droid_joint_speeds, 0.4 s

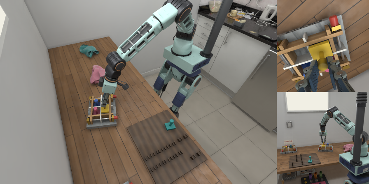R joints -26 50 -29 80 14 40 32, 688 41 135, 28 -17 -95, 53 85 0, 20. Torso joints 403. Camera 855 566 765, -42 -55 -72, -80 60 2

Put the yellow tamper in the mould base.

[0.02, 0.08, 0.03, 0.01, 0.02, -0.10, 0.00, 1.00, 0.000]
